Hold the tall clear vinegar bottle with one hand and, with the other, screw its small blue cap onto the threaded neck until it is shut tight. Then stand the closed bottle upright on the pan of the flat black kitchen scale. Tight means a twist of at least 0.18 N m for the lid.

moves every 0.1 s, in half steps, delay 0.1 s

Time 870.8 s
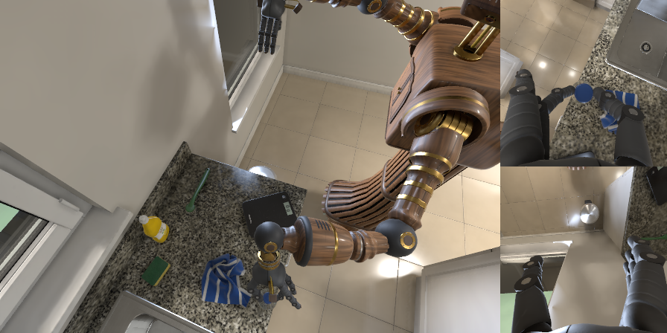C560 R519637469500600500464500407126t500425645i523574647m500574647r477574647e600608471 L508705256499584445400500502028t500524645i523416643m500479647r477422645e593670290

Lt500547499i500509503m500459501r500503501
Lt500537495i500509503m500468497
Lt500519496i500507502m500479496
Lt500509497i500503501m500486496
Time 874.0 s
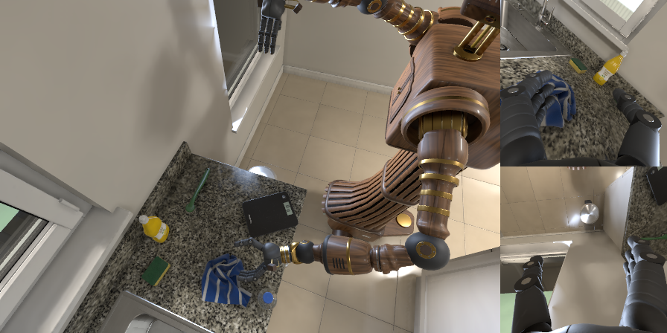C560 R519638469500600500464500407126t500425645i523574647m500574647r477574647e600608471 L486730287402514490484452587093t500556645i523445647m500445647r477445647e614675282

L564498507481458505500
L571492500479448495500
L573486490475442486500
L569476478474440478500
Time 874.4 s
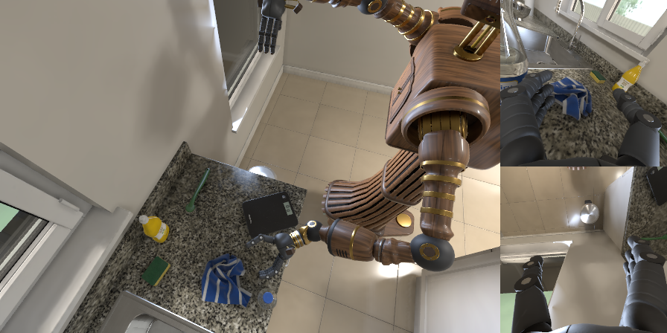C560 R519637469500600500464500407126t500425645i523574647m500574647r477574647e600608471 L501730287411511455455466582093t500556645i523445647m500445647r477445647e619677282

L562468469476442476500
L553466467480448475500
L544468470484456478500
L535472478487468484500
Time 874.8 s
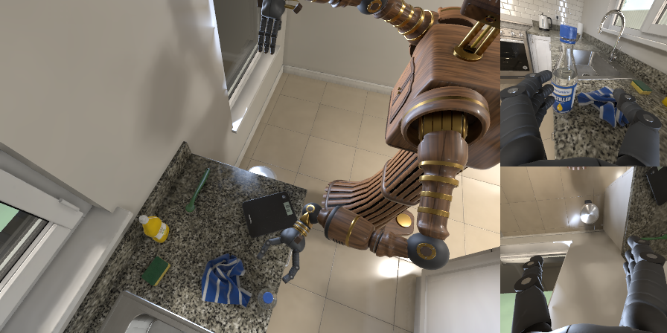C560 R519637469500600500464500407126t500425645i523574647m500574647r477574647e600608471 L515724279439514422421491560093t500556645i523445647m500445647r477445647e618680283

L524480486492478489500
L511488494495488495500
hold
hold
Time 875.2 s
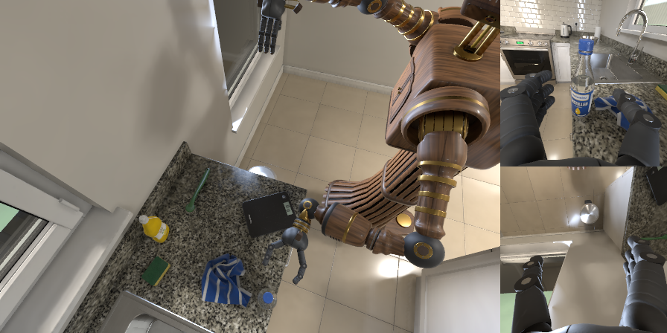C560 R519637469500600500464500407126t500425645i523574647m500574647r477574647e600608471 L520721277451514414413500549093t500556645i523445647m500445647r477445647e616682285

hold
hold
L496516490t500493500i500504500m500505500r500504500
L488536480
